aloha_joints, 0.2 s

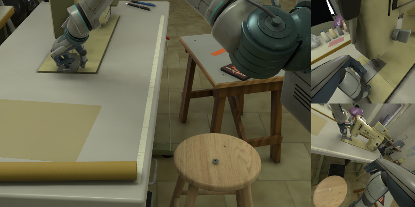R joints 136 35 61 117 82 55 -147, 479 19 976, 0 0 -100, 82 57 0, 93, tips 15 -10 122, 21 103 119, 4 105 123, -13 105 119, -28 101 98. L joints 123 26 -14 72 1 -10 38, 658 499 792, 26 -25 -93, -56 -83 6, 34, tips 15 -23 122, 24 -72 123, 7 -72 123, -8 -31 78, -19 -32 71. Torso joints 711. Camera -546 548 1351, 83 -21 -51, -24 -97 -1
[2.143, 0.448, -0.253, 1.253, 0.012, -0.179, 0.668, 0.36, 0.015, -0.023, 0.122, 0.024, -0.072, 0.123, 0.007, -0.072, 0.123, -0.008, -0.031, 0.078, -0.019, -0.032, 0.071, 2.372, 0.604, 1.068, 2.039, 1.430, 0.956, -2.568, 1.00, 0.015, -0.010, 0.122, 0.021, 0.103, 0.119, 0.004, 0.105, 0.123, -0.013, 0.105, 0.119, -0.028, 0.101, 0.098, 0.711]

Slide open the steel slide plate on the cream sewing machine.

[2.182, 0.475, -0.265, 1.312, -0.008, -0.149, 0.637, 0.36, 0.015, -0.023, 0.121, 0.024, -0.072, 0.123, 0.006, -0.073, 0.123, -0.009, -0.031, 0.077, -0.017, -0.033, 0.071, 2.372, 0.602, 1.069, 2.038, 1.430, 0.956, -2.567, 1.00, 0.015, -0.010, 0.122, 0.021, 0.103, 0.119, 0.004, 0.105, 0.123, -0.013, 0.105, 0.119, -0.028, 0.101, 0.098, 0.711]
